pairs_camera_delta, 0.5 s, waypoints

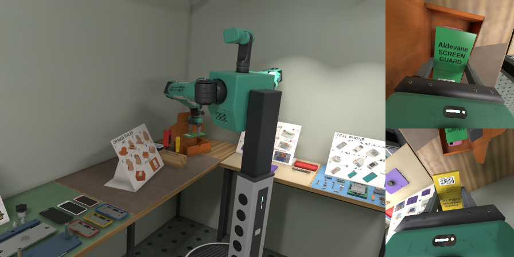R 207 -148 2408, -8 96 26, -66 -25 71, 54. L 10 36 2361, -7 96 26, 66 24 -71, 78. Base. Camera 801, 7 -96 -26

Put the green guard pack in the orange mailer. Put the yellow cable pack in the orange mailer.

R: position x=+0 y=+0 z=+0 grip=-6 | L: position x=-7 y=+95 z=+27 rotation rx=+0.8 ry=+0.0 rz=+0.4 grip=-6 | base forward=+0 left=+0 turn_left=+0.0
